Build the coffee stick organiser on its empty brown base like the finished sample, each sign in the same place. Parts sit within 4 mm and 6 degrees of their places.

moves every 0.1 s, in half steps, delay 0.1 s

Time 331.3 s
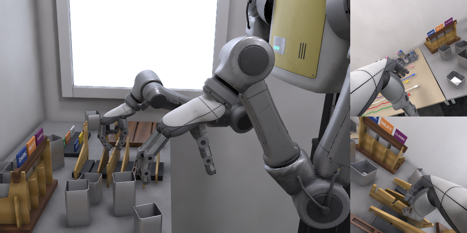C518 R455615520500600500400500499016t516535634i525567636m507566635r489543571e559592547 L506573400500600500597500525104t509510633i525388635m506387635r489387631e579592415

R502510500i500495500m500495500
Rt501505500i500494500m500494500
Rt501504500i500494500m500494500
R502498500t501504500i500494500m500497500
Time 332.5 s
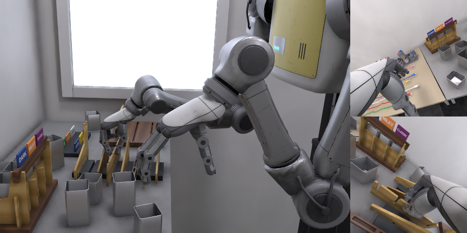C518 R455617520500600500400500499001t517541634i525559635m506559635r489543566e560592547 L506573400500600500597500525104t509510633i525388635m506387635r489387631e579592415

R502438502t501514495r500501497
R504420512t501514495r500501497
R506412526t501514495
R508422552t501514495r500501498
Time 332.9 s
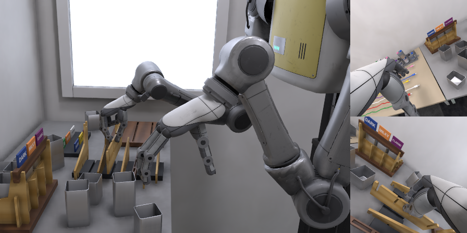C518 R455605522499600500400499499001t517542634i526559636m507559636r489544563e555591548 L506573400500600500597500525104t509510633i525388635m506387635r489387631e579592415

R510438574t501514495i498492497
R514458588t501514495r500502499
R516474596t501514495
R516484598t500514495
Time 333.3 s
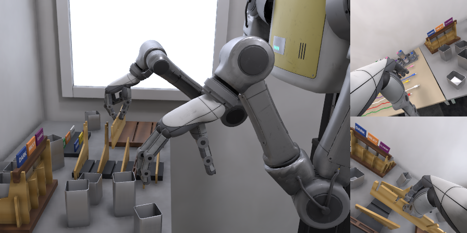C518 R457592536499600500400499499001t517542634i525559636m507559636r489546561e553588557 L506573400500600500597500525104t509510633i525388635m506387635r489387631e579592415

R516494598t500514495
R514500598502498500500t500514495
R514504598t500514495
R516506598t500514495
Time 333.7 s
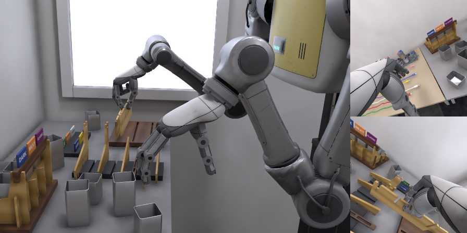C518 R459590558500600500400500498001t517542634i525559636m507559636r489547560e558584569 L506573401500600500597500525104t509510633i525388635m506387635r489387631e579592415

R518506598t500514495
R518508598506500508500t500514495
R518510594512500514500t500514495
R518516592514498518500t500514495
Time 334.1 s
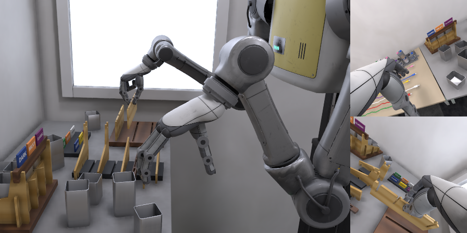C518 R462592581498600501400498497001t517542634i525559636m507559636r489547560e567580579 L506573401500600500597500525104t509510633i525388635m506387635r489387631e579592415

R518524588516498520500t500514495
R518538578514498520500t500514495
R514548564512498516500t500514495e540506484
R510548538508500512500t500514495
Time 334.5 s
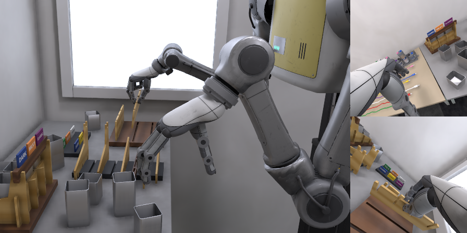C518 R465598601484598511401485495001t517542634i525559636m507559636r489547560e579578582 L506573401500600500597500525104t509510633i525388635m506387635r489387631e579592415

R506540516t500514495
R504524502504500502500t500514495
R502506498t500514495
Rt499514495
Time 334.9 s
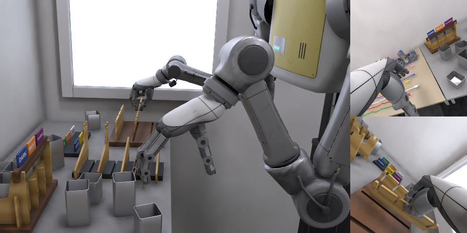C518 R465607607479597515402480494001t517542634i525559636m507559636r489547560e583579579 L506573401500600500597500525104t509510633i525388635m506387635r489387631e579592415

Rt499514495
Rt499514495
Rt499514495
Rt499514495
R502496496t499514495
Rt499514495
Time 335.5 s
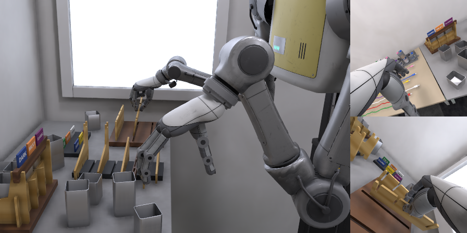C518 R465607607479597515402480494001t517542634i525559636m507559636r489547560e583579579 L506573401500600500597500525104t509510633i525388635m506387635r489387631e579592415

Rt499514495
Rt499514495
Rt499514495
R500500500498498502500t499514495
R500506500498494506500t499514495
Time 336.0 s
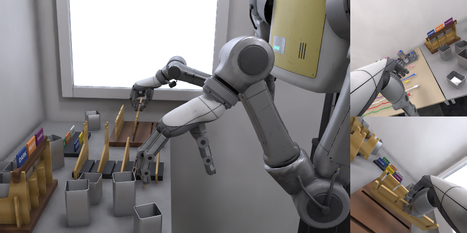C518 R465607606479597515402480494001t517542634i525559636m507559636r489547560e583580579 L506573401500600500597500525104t509510633i525388635m506387635r489387631e579592415

R502510500498494508500t499514495
R502512498t499514495
R502510494t499514495
R502508490t499514495
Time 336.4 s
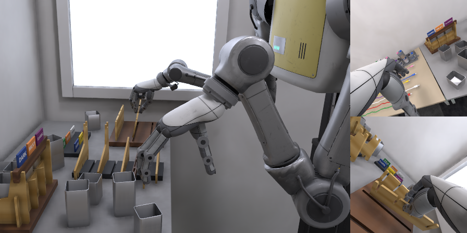C518 R465609606475596513403476491001t517542634i525559636m507559636r489547560e584579579 L506573401500600500597500525104t509510633i525388635m506387635r489387631e579592415

R504504488t498514495
R506502488t498514495
R504502488500500496500t498514495
R498500488500500488500t498514495
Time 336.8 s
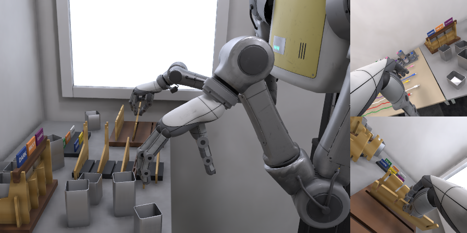C518 R465611604475596513403476491001t517542634i525559636m507559636r489547560e585580577 L506573401500600500597500525104t509510633i525388635m506387635r489387631e579592415

R490498490502502484500t498514495
R488498490502504482500t498514495
R488500492500504482500t498514495
R488502496498502482500t498514495
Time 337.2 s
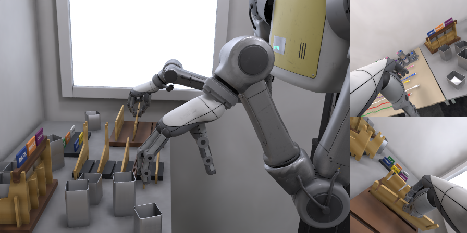C518 R464612602486598514401487492001t517542634i525559636m507559636r489547560e579580578 L506573401500600500597500525104t509510633i525388635m506387635r489387631e579592415

R492506500494502486500t498514495
R498506498492500494500t498514495
R502508498492500500500t498514495
R504508500492500500500t498514495
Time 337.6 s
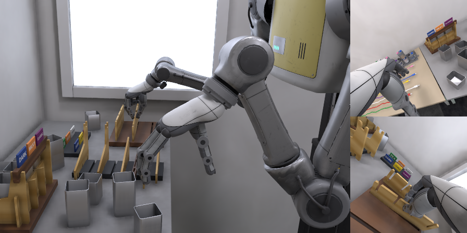C518 R462614602496599510400496494001t517542634i525559636m507559636r489547560e573579581 L506573401500600500597500525104t509510633i525388635m506387635r489387631e579592415

R502508500490500500500t498514495
R500510502490500500500t498514495
R502510504490500500500t498514495
R502510506492500500500t498514495
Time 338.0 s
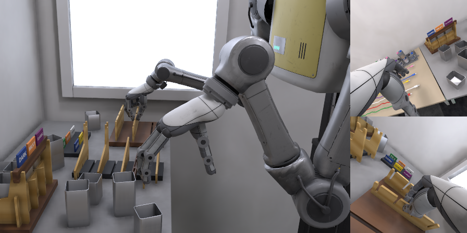C518 R462616602496600503400496494001t517541634i525559636m507559635r489547560e572579582 L506573401500600500597500525104t509510633i525388635m506387635r489387631e579592415

R502506506494500500500t498514495
R502500502t497514495
Rt497514495
Rt497514495
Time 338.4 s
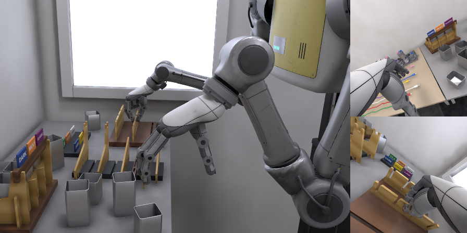C518 R462618603496600499400496494001t517541634i525559636m507559635r489547560e572578583 L506573400500600500597500525104t509510633i525388635m506387635r489387631e579592415

Rt497514495
Rt498507498i499496499m500497499
Rt500499500i500499500m500499500
Ri500501500m500501500
hold
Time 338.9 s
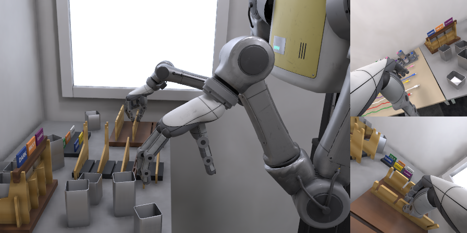C518 R462618603496600499400496494003t517540635i525559636m507559636r489547560e572578583 L506573400500600500597500525104t509510633i525388635m506387635r489387631e579592415

Rt500500499i500501500m500501500
Rt500499500i500501500m500502500
Rt499495500i500506500m500505500
Rt499495500m500506500r500498505
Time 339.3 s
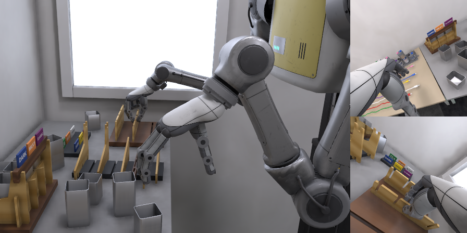C518 R462618604496600499400496494006t517539634i525561636m507561636r489547560e572578583 L506573401500600500597500525104t509510633i525388635m506387635r489387631e579592415

Rt500497500r500497507
Rr500497507
R502490498r500499506
R502478498
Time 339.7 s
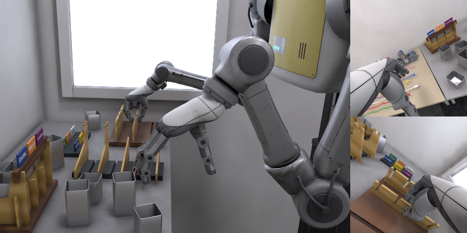C518 R462618603496600499400496494016t516535634i525566636m507566636r489543568e572578583 L506573401500600500597500525104t509510633i525388635m506387635r489387631e579592415

R498460498t500501500i500499500m500499500
R494440498r500500501
R478430494e468490516
R452432488
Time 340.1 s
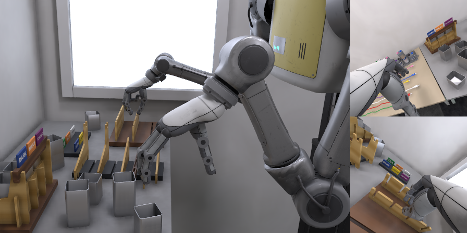C518 R461608603496600499400496494014t516535634i525566636m507566636r489543571e571576585 L506573401500600500597500525104t509510633i525388635m506387635r489387631e579592415

R428452484500500498500
R414480480500502498500
R408504478500502498500
R410518478
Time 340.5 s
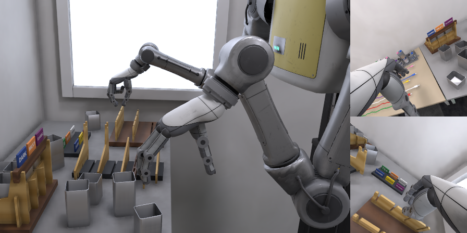C518 R444601599497600498400497495014t516536634i525565636m507565636r489543571e555574587 L506573401500600500597500525104t509510633i525388635m506387635r489387631e579592414

R410526478502500500500
R412530478502502500500
R410530478502502500500
R410532478
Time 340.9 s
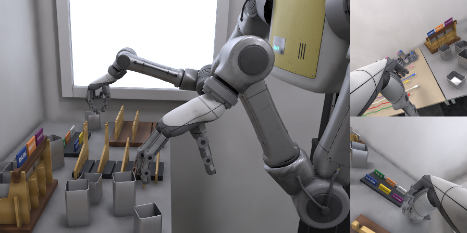C518 R424607595499600499400499496014t516536634i525565636m507565636r489543571e536571582 L506573401500600500597500525104t509510633i525388635m506387635r489387631e579592415

R414530480502500500500
R420528480
R436526484502502500500
R456526488
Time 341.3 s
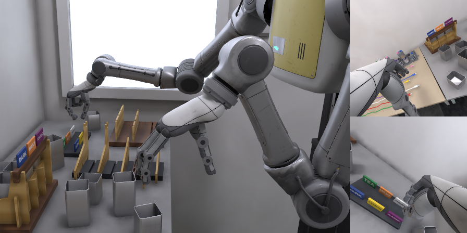C518 R405614590501600499400501496014t516536634i525565636m507565636r489543571e517565574 L506573401500600500597500525104t509510633i525388635m506387635r489387631e579592415

R478520492
R494508496
hold
hold
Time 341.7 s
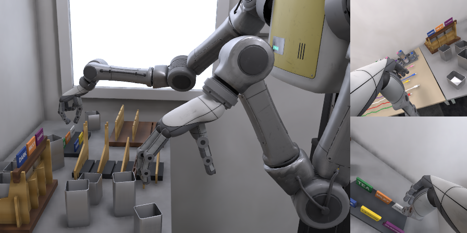C518 R400617589501600500400501497014t516536634i525565636m507565636r489543571e509562570 L506573401500600500597500525104t509510633i525388635m506387635r489387631e579592415

hold
hold
R502518498
R502538498500500502500
R502540498
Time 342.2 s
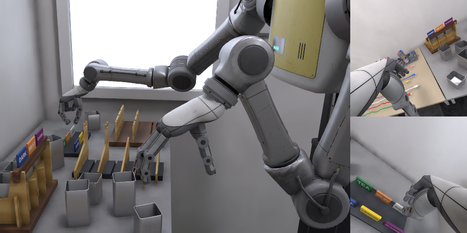C518 R400619589501600500400501497014t516536634i525565636m507565636r489543571e509562570 L506573400500600500597500525104t509510633i525388635m506387635r489387631e579592415

R504532498t500502500i500497499m500497499
R504518498t501505500i500494499m500494499
R502506498i500494500
R502500498t501505500m500495500
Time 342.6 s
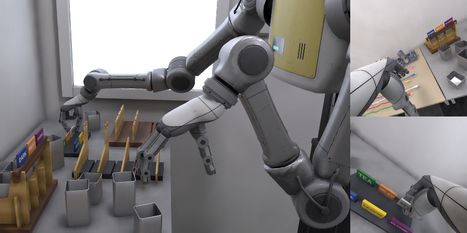C518 R400627589500600499400500497009t516538634i525563635m507563635r489543571e508562568 L506573401500600500597500525104t509510633i525388635m506387635r489387631e579592415

Rt501504500i500495500m500496500
Rt500501500i500497500m499500500
Rt500505498i499497499m500499499r500500499
Rt501510497i499496498m500497498r500500497
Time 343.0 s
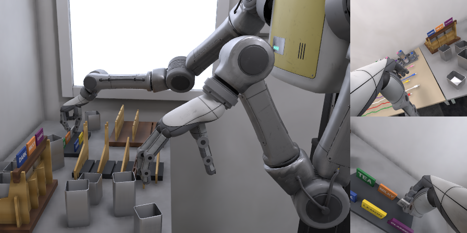C518 R400627589500600500400500497003t517540635i526559636m507559636r489543571e508562567 L506573401500600500597500525104t509510633i525388635m506387635r489387631e579592415

Rt501512495i499495497m500495497
Rt501511496r500500497
R502494498t501511497i499493498m499494498r500500497
R502484498t501511497r500500497
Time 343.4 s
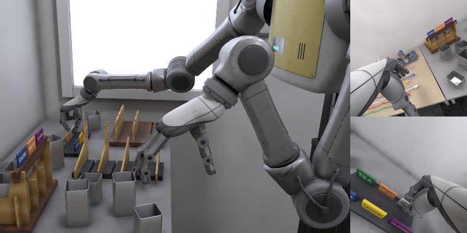C518 R400628589500600500400500497001t517542634i526559635m507559635r489543568e508562567 L506573401500600500597500525104t509510633i525388635m506387635r489387631e579592415

R504472500t501511497r500500497
R510454500t501511496r500501497
R518438498t501511496r500501497
R538426498t501512496r500501497
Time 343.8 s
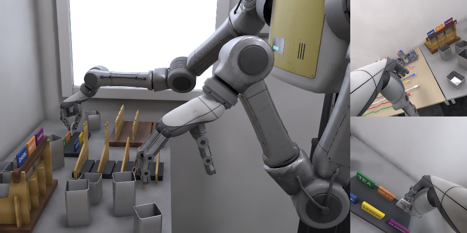C518 R401622589500600500400500497001t517541634i526558636m507558635r489544564e510563569 L506573401500600500597500525104t509510633i525388635m506387635r489387631e579592415

R560422498t501512496r500501498e556526526
R580432496t501512496
R590446496t501512496r500502499
R598458496t501512496
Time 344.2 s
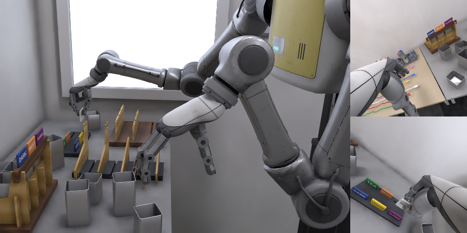C518 R412607589499600500400499497001t517541634i526558636m507558635r489545561e523569575 L506573401500600500597500525104t509510633i525388635m506387635r489387631e579592415

R600468496t501512496
R604476496t501511496
R606482496500500498500t501511496
R606486496504500502500t501511496
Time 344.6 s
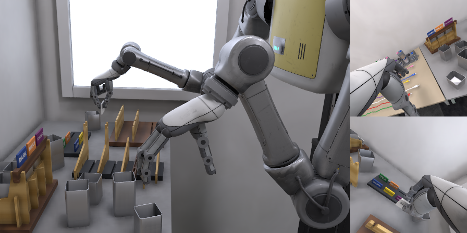C518 R434599589499600500400499497001t517541634i526558636m507558635r489547560e542575581 L506573401500600500597500525104t509510633i525388635m506387635r489387631e578592415

R606490494508498508500t501512496
R610494492514496512500t501512496e620522482
R612500492518496516500t501512496
R610508492520498518500t501511496i498494497
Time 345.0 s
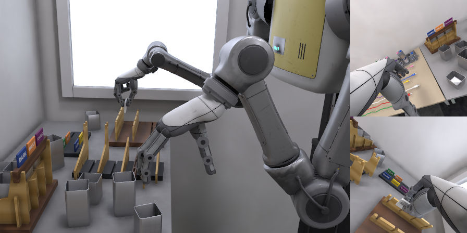C518 R457597589492599507400493495001t517541634i526558636m506558635r489547560e567579580 L506573401500600500597500525104t509510633i525388635m506387635r489387631e579592415

R608518494520498518500t501511496
R604532494520498516500t501512496
R596548494518498516500t501511497i498494498
R572564494514498512500t501511496
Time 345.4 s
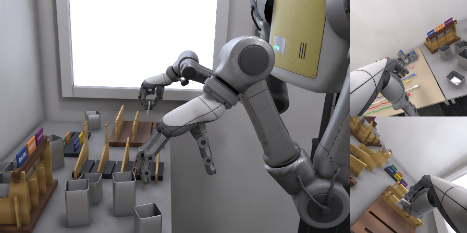C518 R479601588479595522402480492001t517541634i526558635m506558635r489547560e597581569 L506573400500600500597500525104t509510633i525388635m506387635r489387631e579592415

R548572496510498508500t501511497e568484464
R526568498t501511496e542482498
R512552500t501511496e518488510
R504528500500500500500t501511496e506494508
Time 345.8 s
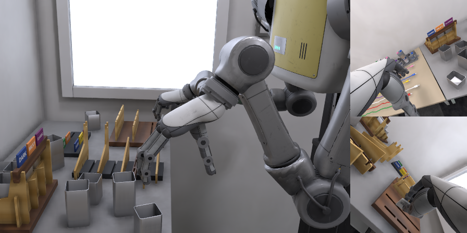C518 R490615588472592529404474489001t517541634i525558636m506558635r489547560e613578561 L506573400500600500597500525104t509510633i525388635m506387635r489387631e578592415

Rt500511497
Rt500511497
Rt500511497
R502498498t500511496
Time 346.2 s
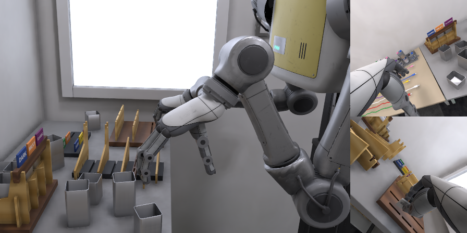C518 R491619588472592529404474489001t517541634i525558636m506558635r489547560e614577562 L506573401500600500597500525104t509510633i525388635m506387635r489387631e579591415

R500504498502498504500t500511496
R500512496502496506500t500511496
R502516496502498506500t500511496
R502514496t500511496
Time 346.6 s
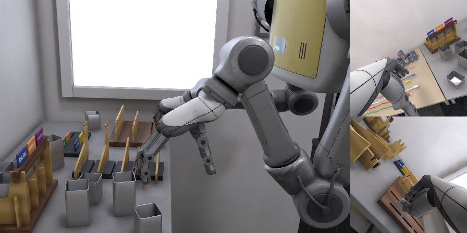C518 R490620588469591529405472487001t517541634i525558636m506558635r489547560e614577561 L506573401500600500597500525104t509510633i525388635m506387635r489387631e579591415

R502510496500500500500t500511496
R502506496t500511496
R504502496500500496500t500511497
R504502494498502492500t500511497e494498514
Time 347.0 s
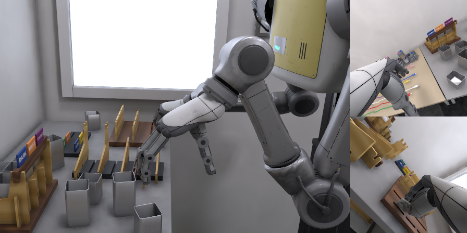C518 R490623587468590529405471487000t517541634i525558636m506558635r489547560e614578559 L506573400500600500597500525104t509510633i525388635m506387635r489387631e579591415

R498502496494506482500t500511497e480496538
R492504498488508472500t500512496m500496498
R488504500484508468500t500512496
R486502502480506470500t500512496
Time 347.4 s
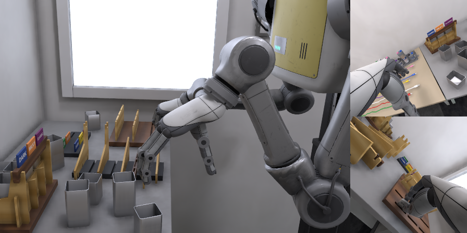C518 R490624586481595526402483491001t517541634i525558635m506557635r489547560e610578566 L506573400500600500597500525104t509510633i525388635m506387635r489387631e579592415

R492502504474504482500t499512496
R500502506470502494500t499512496
R504502508476500498500t499511496
R502504506484500500500t499511496
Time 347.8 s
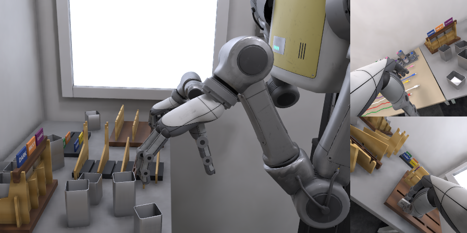C518 R489625587496600508400497496001t517541634i525558635m507558635r489547560e602575577 L506573401500600500597500525104t509510633i525388635m506387635r489387631e579592415

R500506502t499511496
R502504502t499511497
R502500500500500500500t499511497
Rt499511497
